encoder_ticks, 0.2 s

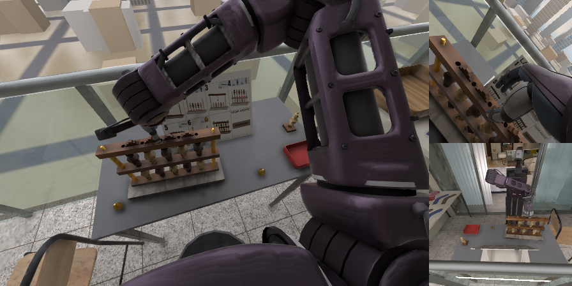R joints 121 13 -110 122 71 -68 102, 422 69 296, 0 0 -100, 97 23 0, 41, tips 12 13 105, 20 65 105, 5 66 106, -8 34 55, -18 33 50. Torso joints 713. Base. Head -15 54. Camera 122 -20 624, 56 -15 -81, -25 -97 0
3423,2201,799,3431,2856,1277,3204,41,12,13,105,20,65,105,5,66,106,-8,34,55,-18,33,50,713,0,0,2048,1882,2667

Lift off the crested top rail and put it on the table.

3423,2202,799,3432,2856,1277,3204,48,12,10,105,18,72,105,3,69,106,-9,35,66,-17,34,59,713,0,0,2048,1882,2666
